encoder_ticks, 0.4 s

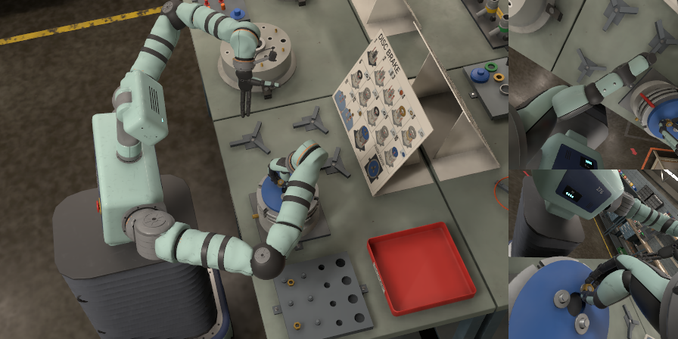R joints 93 58 -57 94 -85 108 80, 455 -108 1028, 0 0 -100, -60 80 0, 13, tips 13 26 104, 18 50 105, 4 52 106. L joints 113 78 -74 109 -71 100 -69, 419 112 1112, -21 -89 -41, 9 -44 89, 71, tips 101 -4 42, 19 -89 104, 4 -85 108. Torso joints 182. Base. Camera 246 -1158 2545, 8 59 -80, 97 -23 -7
3109,2710,1396,3122,1084,3278,2958,13,13,26,104,18,50,105,4,52,106,3332,2937,1206,3283,1237,3182,1261,71,101,-4,42,19,-89,104,4,-85,108,182,0,0,2048

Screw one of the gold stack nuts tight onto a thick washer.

3267,2612,1192,2988,999,3579,2334,25,12,20,104,18,58,105,4,58,106,3332,2938,1206,3285,1238,3182,1262,71,101,-4,42,19,-90,104,4,-86,107,182,0,0,2048
